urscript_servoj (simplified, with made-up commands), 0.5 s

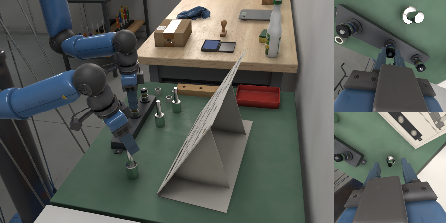R joints -2 -6 117 11 -97 -38, 439 -160 126, 22 20 -95, 68 -73 0, 56. L joints -22 -8 114 0 -106 39, 359 104 87, 0 0 -100, 29 -96 0, 23. Torso joints 761. Base. Camera 744 -810 669, -23 81 -54, 97 24 -7
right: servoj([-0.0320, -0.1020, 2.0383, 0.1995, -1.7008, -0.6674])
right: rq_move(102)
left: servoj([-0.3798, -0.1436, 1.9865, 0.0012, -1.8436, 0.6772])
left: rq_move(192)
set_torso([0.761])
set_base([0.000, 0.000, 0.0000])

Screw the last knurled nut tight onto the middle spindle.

left: servoj([-0.3788, -0.1423, 1.9844, 0.0015, -1.8436, 0.4979])
left: rq_move(255)
